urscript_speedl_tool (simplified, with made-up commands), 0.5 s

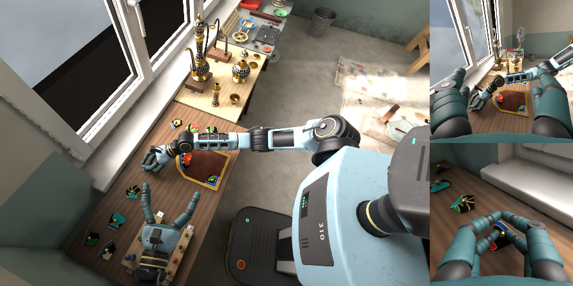R -250 834 354, -79 57 -24, -29 0 96, 0, tips 19 -7 130, 19 7 130, -19 13 131, -19 -11 131. L -83 530 144, 13 7 99, 99 8 -14, 112, tips 19 66 131, 19 -66 131, -19 -66 131, -19 66 131. Base. Camera 869, 5 87 49, 100 -6 0

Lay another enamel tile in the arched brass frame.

right: speedl(in_tool([0.032, 0.000, -0.022, 0.00, 0.00, 0.00]), a=5)
right: rq_move(254)
right: set_thumb([0.000, 0.002, -0.001])
right: set_index([0.000, -0.002, 0.000])
right: set_middle([0.000, 0.000, 0.000])
right: set_ring([0.000, 0.000, 0.000])
left: speedl(in_tool([0.000, 0.000, 0.000, 0.00, 0.00, 0.00]), a=5)
left: rq_move(0)
left: set_thumb([0.000, 0.000, 0.000])
left: set_index([0.000, 0.000, 0.000])
left: set_middle([0.000, 0.000, 0.000])
left: set_ring([0.000, 0.000, 0.000])
set_base([0.000, 0.000, 0.000])
